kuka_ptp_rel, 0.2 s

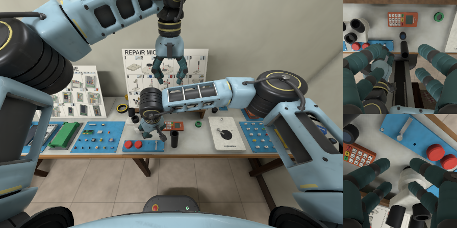R joints 95 8 -98 102 -99 75 152, 405 85 926, 21 13 -97, -55 83 -1, 24, tips 19 -20 131, 19 20 131, -19 20 131, -19 -19 131. L joints 115 7 -90 64 -68 103 -31, 495 6 1135, 0 0 -100, 0 -100 0, 45, tips 19 31 131, 19 -30 131, -19 -30 131, -19 30 131. Torso joints 671. Base. Head 0 50. Camera 131 1 1367, 64 0 -77, 0 -100 0

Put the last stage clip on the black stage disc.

R: PTP_REL {A1 -2.59, A2 -1.93, A3 -2.67, A4 -1.82, A5 -3.30, A6 -1.93, A7 2.66}
R: GRIP(23.8)
L: PTP_REL {A1 -0.02, A2 0.10, A3 0.00, A4 0.14, A5 0.00, A6 -0.04, A7 0.04}
